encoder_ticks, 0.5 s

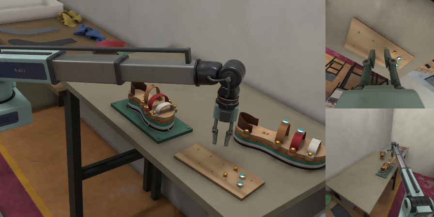R joints 58 100 227 227 0 -101 -100, 521 -765 91, 0 1 -100, 67 -75 -1, 24. Torso joints 701. Base. Camera -331 -1505 795, 56 68 -48, 80 -60 7
2713,3189,227,227,2052,903,909,24,701,0,0,2048

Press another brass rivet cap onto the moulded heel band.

2728,3157,255,255,2048,939,801,24,701,0,0,2048
